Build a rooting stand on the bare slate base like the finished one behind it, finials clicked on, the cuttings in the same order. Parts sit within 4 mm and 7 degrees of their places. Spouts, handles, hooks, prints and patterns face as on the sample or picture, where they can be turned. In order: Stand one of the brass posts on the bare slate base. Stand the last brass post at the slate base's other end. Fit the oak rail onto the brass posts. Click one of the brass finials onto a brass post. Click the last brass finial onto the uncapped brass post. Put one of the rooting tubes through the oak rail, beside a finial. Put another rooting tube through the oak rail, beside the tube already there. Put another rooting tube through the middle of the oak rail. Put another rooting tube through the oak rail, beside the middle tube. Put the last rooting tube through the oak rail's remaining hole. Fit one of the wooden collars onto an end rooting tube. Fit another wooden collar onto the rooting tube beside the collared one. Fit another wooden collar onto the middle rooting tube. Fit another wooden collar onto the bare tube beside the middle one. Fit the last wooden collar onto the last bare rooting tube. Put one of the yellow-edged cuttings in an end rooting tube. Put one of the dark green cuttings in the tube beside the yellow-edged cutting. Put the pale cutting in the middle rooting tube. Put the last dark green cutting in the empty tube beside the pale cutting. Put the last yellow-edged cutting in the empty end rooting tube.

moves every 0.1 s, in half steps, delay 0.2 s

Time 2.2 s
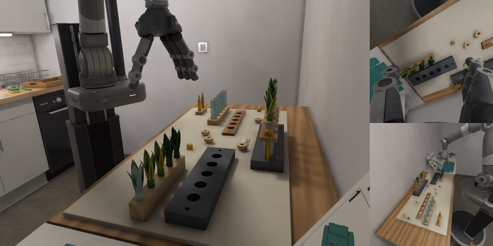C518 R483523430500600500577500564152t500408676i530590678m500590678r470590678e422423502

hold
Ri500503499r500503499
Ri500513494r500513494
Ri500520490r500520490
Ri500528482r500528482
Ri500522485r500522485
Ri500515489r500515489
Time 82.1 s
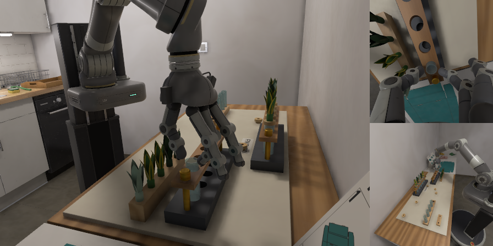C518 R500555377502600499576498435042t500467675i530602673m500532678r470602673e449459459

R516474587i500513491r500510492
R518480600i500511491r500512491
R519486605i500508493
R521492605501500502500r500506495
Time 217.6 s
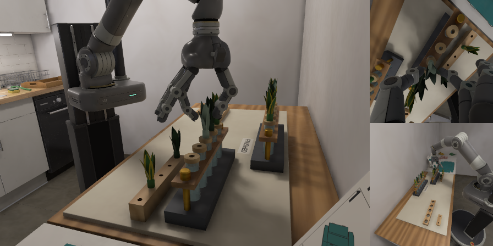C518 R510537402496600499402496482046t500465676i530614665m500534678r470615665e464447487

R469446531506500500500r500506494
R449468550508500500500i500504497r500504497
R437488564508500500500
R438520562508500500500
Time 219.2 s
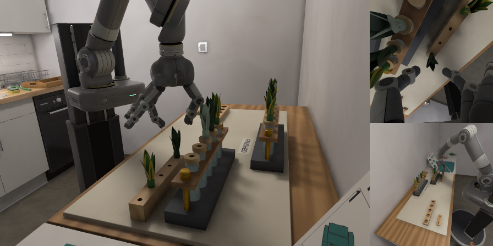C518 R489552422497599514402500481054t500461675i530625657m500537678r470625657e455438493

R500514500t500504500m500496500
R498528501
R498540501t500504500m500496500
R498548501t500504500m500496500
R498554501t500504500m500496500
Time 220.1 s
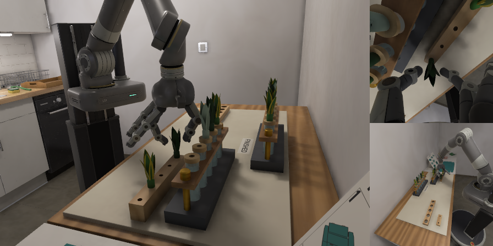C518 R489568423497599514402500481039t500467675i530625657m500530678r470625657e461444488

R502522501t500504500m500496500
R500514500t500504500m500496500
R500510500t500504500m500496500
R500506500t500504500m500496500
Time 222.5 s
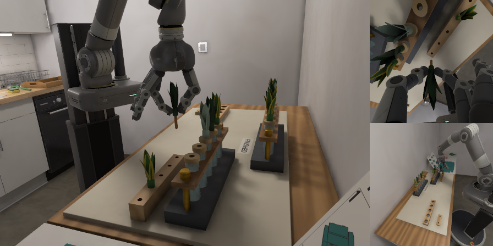C518 R491540419497599513402500482011t500481676i530603673m500516678r470607671e453436493

R529424439
R532434434
R533452432499500502500
R530476434
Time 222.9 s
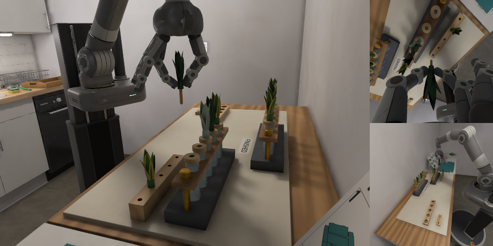C518 R497519406497599513402499482011t500481676i530601673m500515678r470607671e456443483

R528514443
R521550454
R515576467
R510586480
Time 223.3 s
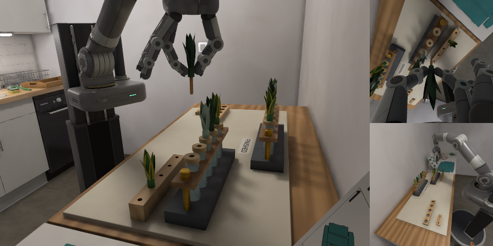C518 R503517393495599513402498481011t500481676i530601673m500515678r470607671e461457470

R505580489
R501566496
R501546498
R500530500
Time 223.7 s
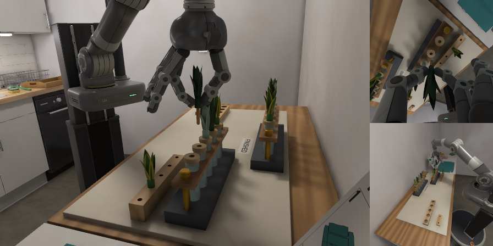C518 R505534389495599514402498481011t500481676i530601673m500515678r470607671e463462467

R500518500
R500510500
hold
R500502500
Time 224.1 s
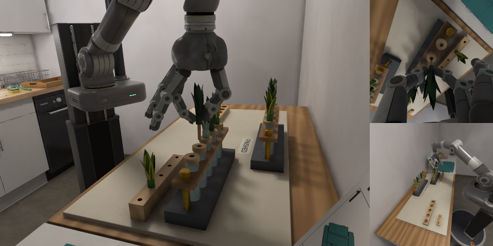C518 R505540389496599513402498482011t500481676i530601673m500515678r470607671e464462468

hold
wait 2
R498502501
R497506503499500498500
R498508501
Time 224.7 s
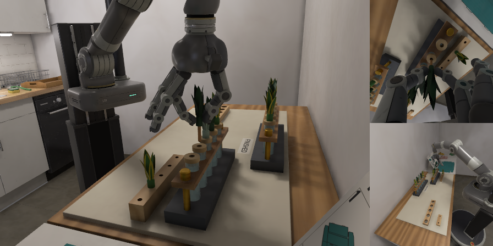C518 R505541389496599513402498482011t500481676i530601673m500515678r470607671e464462468

R500508500
R500510500
R500510500
R500510500
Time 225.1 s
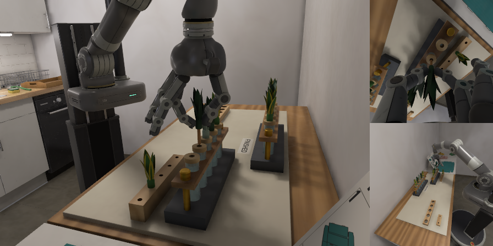C518 R504543389497599513402499482011t500481676i530601673m500515678r470607671e464461468

R500510500
R500512500
R499510502
R499510502
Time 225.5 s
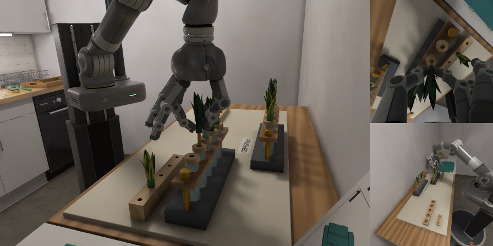C518 R505545389497599512402499482011t500481676i530601673m500515678r470607671e464462468

R500510500
R501512498
R501512498
R498510499
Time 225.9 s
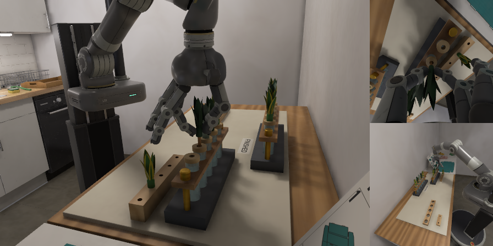C518 R505548389497599513402499482011t500481676i530601673m500515678r470607671e465462468

R498510499
R500510500
R500510500
R500510500
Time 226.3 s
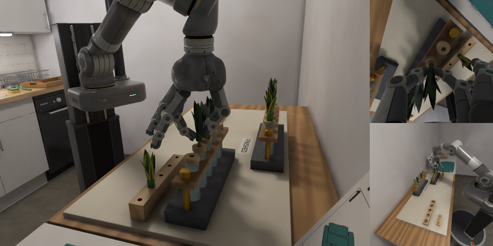C518 R504550389497599513402499482011t500481676i530601673m500515678r470607671e465463468

R500510500
R500510500
R500510500
hold
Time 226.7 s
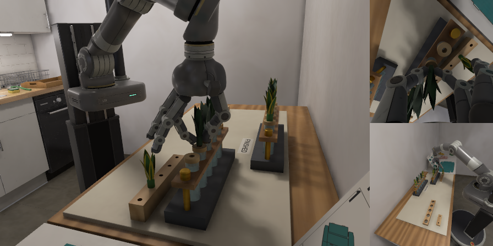C518 R505553389497599513402499482011t500481676i530601673m500515678r470607671e466464468

R500502500
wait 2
Rt500504499i500499500m500495499r500501499
R500500500t500501500m500498500r500501500
R500498500t500499500i500501500m500501500
R500496500t500498500i500501500m500502500
R500484500t500496500m500503500r500499501
R500468500t500495500m500504500
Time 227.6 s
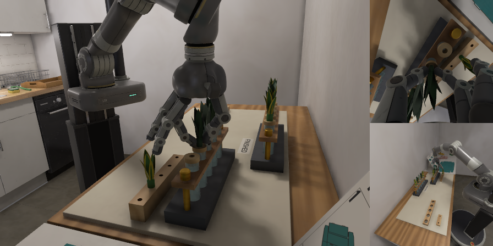C518 R505553389497599513402499482012t500481676i530601673m500516678r470608670e466464468

R499446502t500488500i500511493m500512500r500508494
R498428499t500482500i500516490m500518500r500511491
R498412499i500516489m500516500r500509493
R496406499500500500500i500513490r500509493
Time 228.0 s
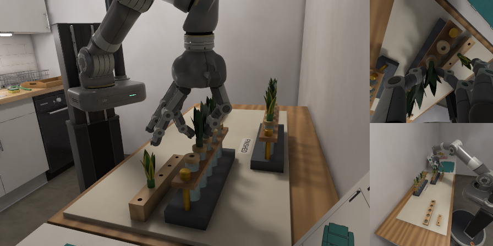C518 R505544389497599512402499482028t500473676i530606671m500524678r470610669e464461469

R484420498498500499500i500508493r500507495
R466444495496502499500i500506495r500506495
R439476490496502499500r500505496
R419506486494502498500r500507494
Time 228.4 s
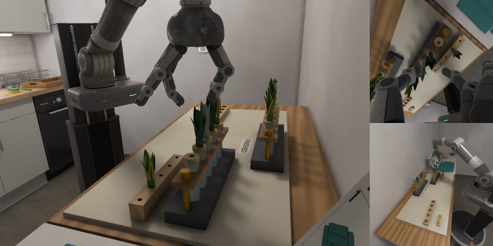C518 R502525388497599511402499482053t500461676i530622659m500537678r470617664e460455470

R415532485494504498500i500501499r500506494
R418552488494504498500
R435572489492502500500r500502498
R453582491492502500500r500505496
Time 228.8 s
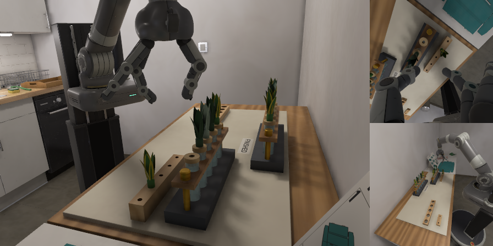C518 R485529386499600506401500484054t500460676i530624657m500537678r470622659e453447474

R474576497494502500500r500505496
R488564499494502498500e514508502
R496546501496502499500e514508504
R498530501e506504500
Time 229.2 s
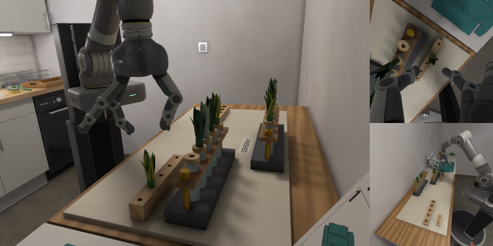C518 R476546384500600502401500486054t500460676i530625657m500537678r470625657e454447474

R498518499
R500512500498500499500
hold
hold
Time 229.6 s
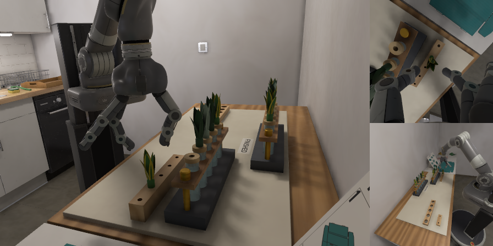C518 R475552384500600501401500487054t500460676i530625657m500537678r470624658e455448474

hold
hold
R498512499t500504500m500495500
R498526501t500505500m500494500
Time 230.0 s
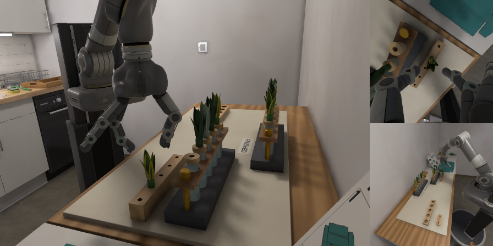C518 R475552384500600500401500486054t500460676i530625657m500537678r470624658e455448474

R498542501t500505500
R498550501499502502500t500505500m500494500
R498554501t500505500m500494500
R500552500t500505500m500494500
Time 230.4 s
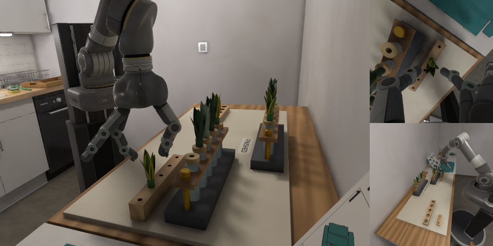C518 R475559384500600500401500487045t500464676i530625657m500532678r470624658e456450473

R498544499500500500500t500505500m500494500
R498538499t500505500m500494500
R500530500t500505500m500494500
R501522502t500505500m500494500
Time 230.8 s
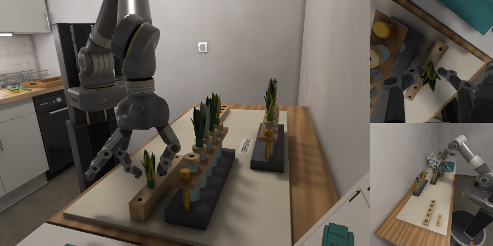C518 R474571384499600500401499487031t500470676i530625657m500524678r470624658e459455469

R501514502t500505500m500494500
R500510500t500505500m500494500
R500506500t500505500m500494500
Rt500505500m500494500
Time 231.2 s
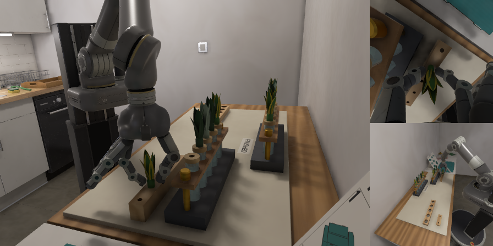C518 R475575384499600500401499487018t500476676i530625657m500517678r470624658e459457468

R500502500t500501500m500497499r500501499
Rt500503499i500497503m500493497r500499500
Rt500504498i500493506m500492496r500495504
R500500500t500506498m500491497r500493506
Ri500492506r500494504
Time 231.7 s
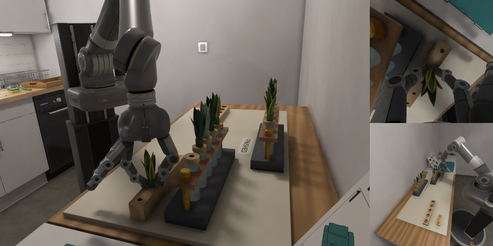C518 R475576384499600500401499487014t500478676i530624658m500515678r470621660e459457468

Ri500492506r500497503
R500498500i500492506r500497502
R500486500i500492505r500493504
R500472500i500492505
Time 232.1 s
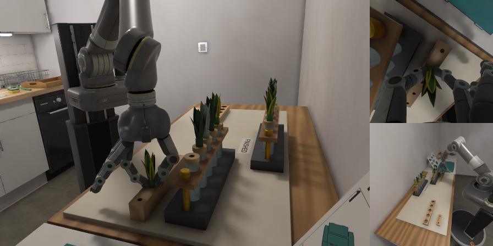C518 R475576384499600500401499487012t500479676i530614665m500514678r470613667e459457468

R500458500
R500446500i500493504r500494503
R500432500r500494503
R502416499
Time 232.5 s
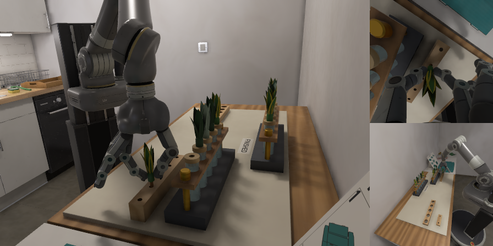C518 R475568384499600500401499487011t500479676i530606671m500513678r470606671e458453471

R507408498
R516406494
R529410491
R541416486501500502500
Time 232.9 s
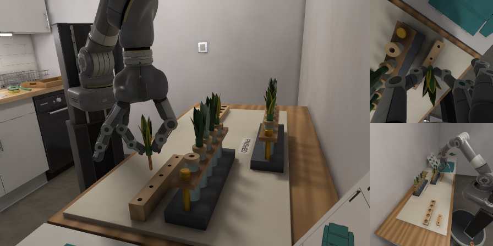C518 R476549384500600499401500487011t500479676i530601673m500513678r470601673e455447475

R557432480
R571454476
R573484474
R566508477500500500500
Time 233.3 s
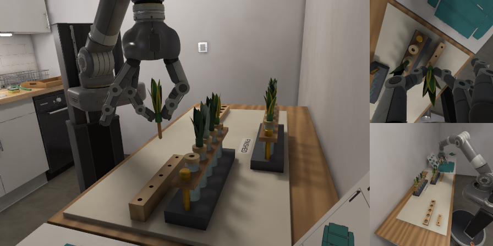C518 R486532380499600500401499487011t500479676i530601673m500513678r470600673e457451473

R545532485
R525544492
R509538496
R502526499
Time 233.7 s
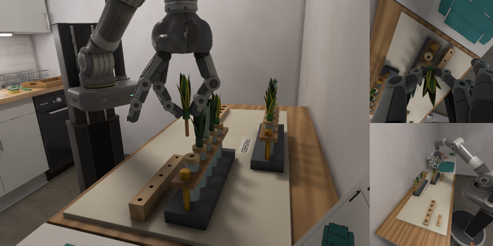C518 R499535376498600500401498487011t500479676i530601673m500513678r470600673e462461467

R500516500
R500510500
hold
hold
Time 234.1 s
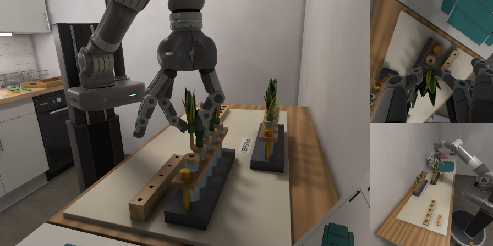C518 R499540376498600500401498487011t500479676i530601673m500513678r470600673e463462467

hold
R498502499
R496504499498500501500
R496506499
R499508502
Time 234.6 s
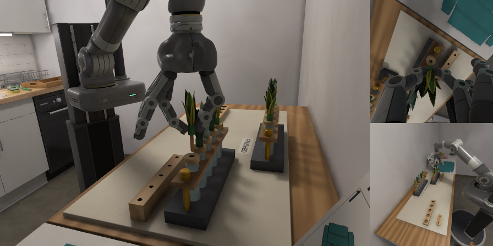C518 R499541376498600500401498487011t500479676i530601673m500513678r470600673e463461467

R500510500
R500510500
R500510500
R500510500
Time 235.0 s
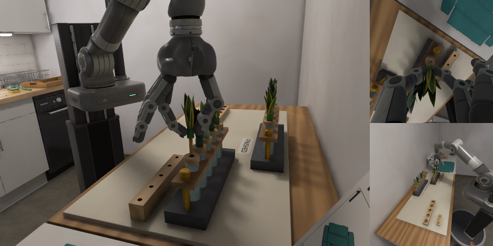C518 R499543376498600499401498487011t500479676i530601673m500513678r470600673e463461467

R500510500
R500510500
R500508500
R500508500
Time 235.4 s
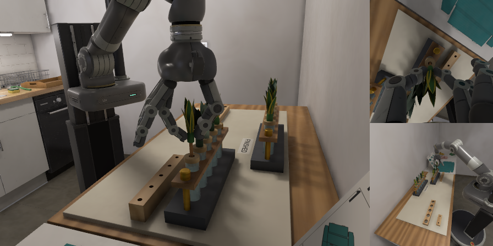C518 R499545376498600499401498487011t500479676i530601673m500513678r470600673e464462467

R500510500
R500510500
R500510500
R499510502
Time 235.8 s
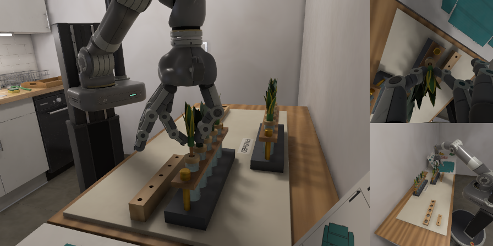C518 R499548376498600499401498487011t500479676i530601673m500513678r470600673e464463467

R499510502
R500508500
R500508500
R498510499
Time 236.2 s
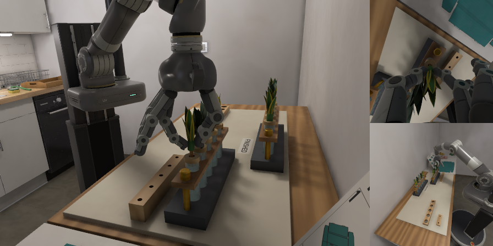C518 R499550376498600499401498487011t500479676i530601673m500513678r470600673e464463467

R500510500
R500510500
R500508500
R500508500
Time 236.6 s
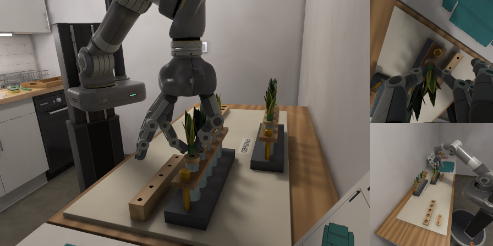C518 R499552376498600499401498487011t500479676i530601673m500513678r470600673e465464467

R500508500
hold
hold
R500502500t500502499m500497499
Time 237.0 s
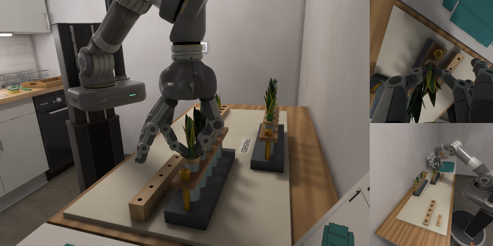C518 R499553376498600499401498487012t500479676i530601673m500514678r470600673e465464466

Rt500499500m500500501
R500500500t500498500m500502500
R499498502t500497500m500503500
R500488500t500496500m500504499
R500472500t500492500i500507496m500511500r500507496
R498452499t500485500i500515491m500518500r500514492
R498434499t500480500i500516489m500522500r500519488
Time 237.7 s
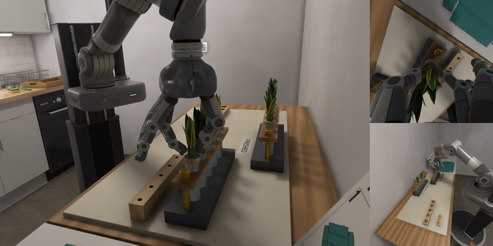C518 R499550376498600499401498487021t500475676i530602673m500519678r470601673e464463467

R500422500t500486500i500514489r500516489
R500420500i500510492r500511492
R500430500i500507494r500506495
R500444500i500504497r500503497
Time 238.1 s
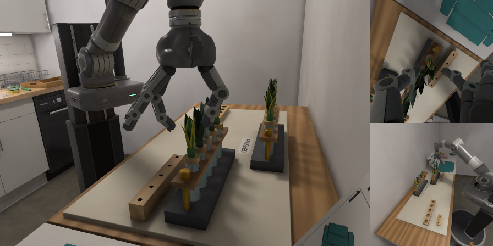C518 R499534376498600498401498487058t500458676i530620661m500539678r470621660e462460468

R500462500
R500476500i500501499r500502498
R500486500r500504496
R500492500
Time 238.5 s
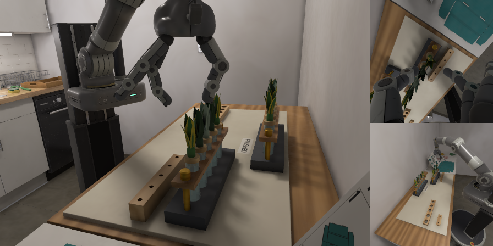C518 R499524376498600499401498487060t500457676i530624657m500540678r470621660e460459467

R500496500
hold
hold
hold
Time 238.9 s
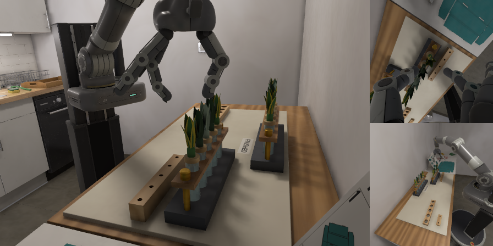C518 R499523376498600499401498487060t500457676i530624657m500540678r470622659e460459467

hold
hold
hold
hold
